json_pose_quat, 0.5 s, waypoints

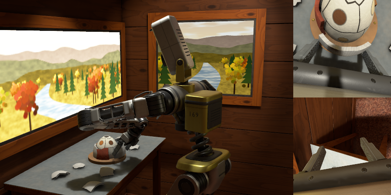R 521 -379 127, 57 1 -82, -73 -46 -51, 83. L 339 122 55, 57 11 -82, 12 -99 -5, 104. Base. Camera -762 1296 631, 61 -77 -18, -79 -62 -1
{"right": {"position": [0.521, -0.379, 0.127], "rotation": [0.159, -0.815, 0.496, -0.252], "gripper": 0.083}, "left": {"position": [0.339, 0.122, 0.055], "rotation": [0.041, -0.952, -0.051, -0.300], "gripper": 0.104}, "base": [0.000, 0.000, 0.000]}

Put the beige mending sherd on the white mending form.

{"left": {"position": [0.339, 0.126, 0.050], "rotation": [0.051, -0.951, -0.043, -0.303], "gripper": 0.094}}
